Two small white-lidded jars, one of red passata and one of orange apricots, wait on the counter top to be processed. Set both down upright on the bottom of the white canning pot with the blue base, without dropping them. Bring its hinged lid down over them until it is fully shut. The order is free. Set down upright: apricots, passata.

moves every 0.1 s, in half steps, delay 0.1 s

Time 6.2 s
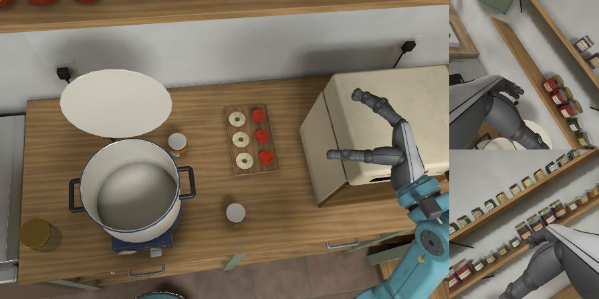C568 R562642319413521545543487589096t515488623i521606624m504606625e592703245 L404626293558520579578458453096t515512623i521394624m504394625e343654237

hold
R498500500
R492500501499496506500
R480500503498490514500
R466500504496484523500e498510500
R454498504493478534500e498510500
R446498503489472544500e498516498
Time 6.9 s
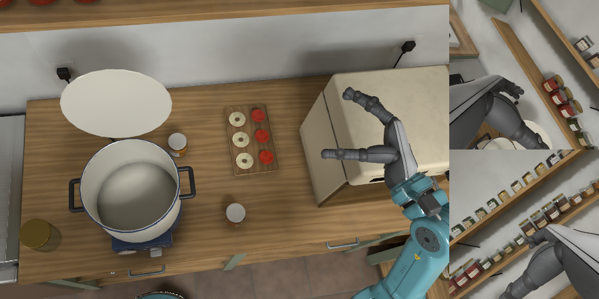C568 R558642319409513539539492592096t515488623i521606624m504606625e592704245 L404626293558520579578458453096t515512623i521394624m504394625e343654237

R440498504485468555500e496522499
R442496504479464566500e494526499
R448496503470458578500e492528501
R460498505460456588500e491532497
R474504514449454598500e491534495
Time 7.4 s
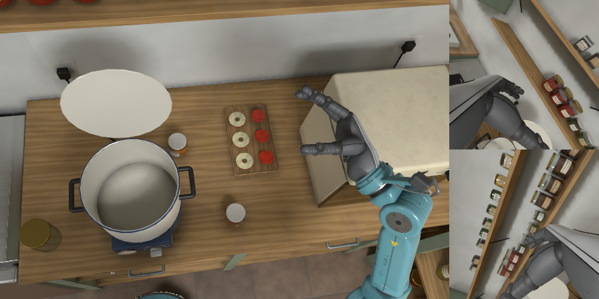C568 R542638319410458510499525597096t515488623i521606624m504606625e590711245 L404626293558520579578458453096t515512623i521394624m504394625e343653237

R492514528439452606500e490536491
R509532543428452613500e490538488
R522558561417456619500e489538484
R529592576407458623500e489540482
R528632583399460626500e488538478
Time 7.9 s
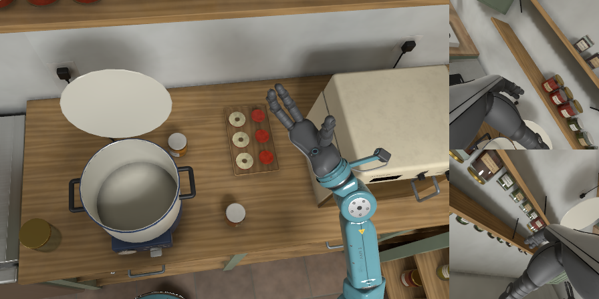C568 R545645331480408534426536556096t515488623i521606624m504606625e587721241 L404626293558520579578458453096t515512623i521394624m504394625e343654237

R519674580394466627500
R505712564387474624500
R486738539383480623500
R481744509382490621500
R493726483388504620500
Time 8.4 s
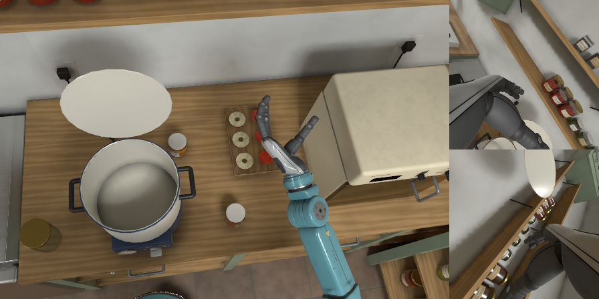C568 R548701349532497595410468529096t515488623i521606624m504606625e584730233 L404626293558520579578458453096t515512623i521394624m504394625e343653237

R509692466398518616500
R512658453406526607500e496512474
R505634444415530595500e500504478
R496614438421534586500e499504480
R489594435429534575500e497506480
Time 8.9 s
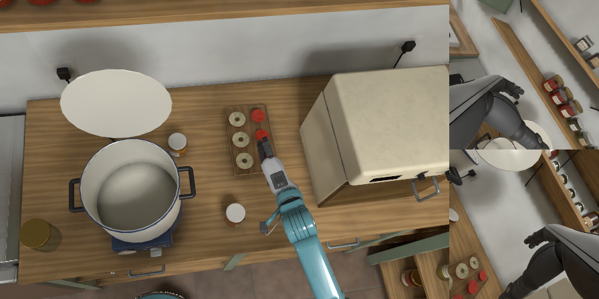C568 R548747338503583556463449578096t515488623i521606624m504606625e582734227 L404626293558520579578458453096t515512623i521394624m504394625e343654237

R485576436438530563500e497506482
R484558442444528554500e497504484
R485542450452524542500e498502488
R487530460463518533500e498502490
R491520471475512522500e499502492
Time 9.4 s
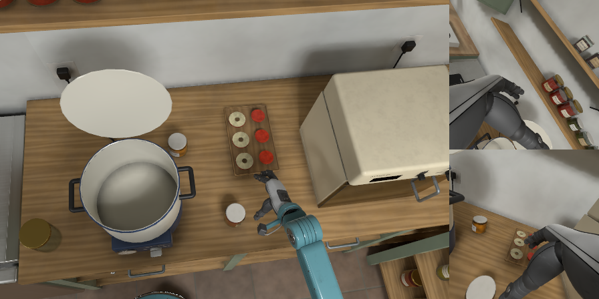C568 R543766320461591510507492599096t515488623i521606624m504606625e581735222 L404626293558520579578458453096t515512623i521394624m504394625e343653237

R495512483484508513500
hold
hold
hold
R500502500 L500504500
